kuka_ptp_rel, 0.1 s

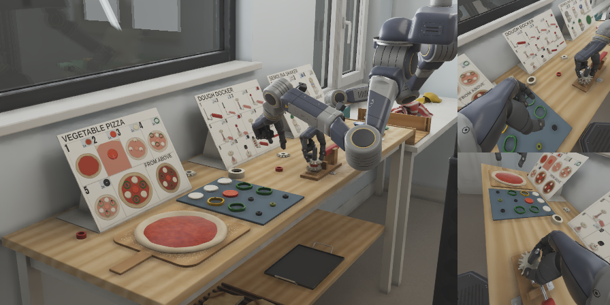R joints 42 49 -97 91 67 -49 3, 415 6 68, -27 20 -94, 66 75 -3, 20, tips 15 22 125, 15 70 126, 7 44 64, -10 42 57, -22 41 52. L joints 90 52 -80 105 81 -75 -9, 416 277 194, -13 -32 -94, -92 38 0, 31, tips 15 -15 125, 15 -79 125, 6 -44 74, -10 -40 66, -21 -39 60. Torso joints 708. Base. Camera -451 1774 713, 55 -78 -31, -82 -57 0

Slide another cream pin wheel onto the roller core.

R: GRIP(20.8)
R: SET_thumb({thumb_x 0.0, thumb_y -2.2, thumb_z 0.0})
R: SET_index({index_x 0.1, index_y 2.1, index_z -1.0})
L: PTP_REL {A1 -2.97, A2 -0.91, A3 -0.70, A4 -1.23, A5 -1.33, A6 1.30, A7 -0.11}
L: GRIP(24.9)
L: SET_thumb({thumb_x 0.0, thumb_y 1.7, thumb_z 1.0})
L: SET_index({index_x 0.0, index_y -2.9, index_z 1.0})
L: SET_middle({middle_x 1.0, middle_y 0.0, middle_z 2.0})
L: SET_ring({ring_x -1.0, ring_y 0.0, ring_z 1.0})
L: SET_little({little_x -0.1, little_y 1.2, little_z 0.2})
